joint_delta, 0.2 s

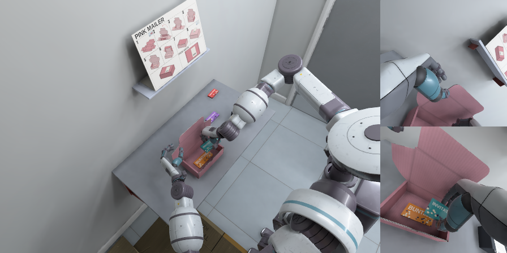R joints 104 32 -113 115 44 -74 103, 634 -18 985, -1 0 -100, 99 -10 -1, 53, tips 21 18 153, 29 92 154, 5 90 155. L joints 38 60 -43 115 6 -15 140, 702 183 1106, 38 -91 -17, -92 -39 0, 30, tips 21 -33 153, 30 -83 155, 6 -83 155. Torso joints 549. Base. Camera 167 591 2212, 42 -41 -81, -75 -66 -5

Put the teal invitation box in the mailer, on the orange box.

R488445507464496515489485t498514498i500498499m501488496 L499499500499499500500499t500499500m500501500 B500500500
